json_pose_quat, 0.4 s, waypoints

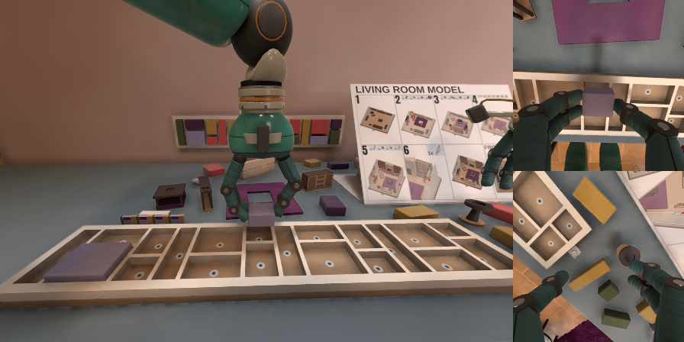R 404 -468 99, 0 1 -100, 73 -69 0, 79, tips 0 -49 146, 12 48 147, -12 47 147. L 449 -59 74, 0 -1 -100, -12 -99 1, 36, tips 0 26 146, 12 -27 146, -12 -27 146. Base. Camera 197 -14 228, 93 -14 -33, -15 -99 0
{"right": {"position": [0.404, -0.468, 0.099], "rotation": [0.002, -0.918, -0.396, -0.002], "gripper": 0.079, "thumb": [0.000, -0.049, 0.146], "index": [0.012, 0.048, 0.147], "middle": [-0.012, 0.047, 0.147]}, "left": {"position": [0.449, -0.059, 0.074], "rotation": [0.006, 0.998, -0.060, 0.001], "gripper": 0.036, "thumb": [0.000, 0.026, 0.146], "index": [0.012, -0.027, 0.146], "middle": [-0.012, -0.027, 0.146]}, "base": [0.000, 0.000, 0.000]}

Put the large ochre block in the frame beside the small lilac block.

{"right": {"position": [0.400, -0.585, 0.099], "rotation": [-0.002, -0.978, -0.209, 0.003], "gripper": 0.080, "thumb": [0.000, -0.049, 0.145], "index": [0.012, 0.047, 0.147]}, "left": {"gripper": 0.022, "thumb": [0.000, 0.010, 0.141], "index": [0.012, -0.016, 0.143], "middle": [-0.012, -0.016, 0.143]}}
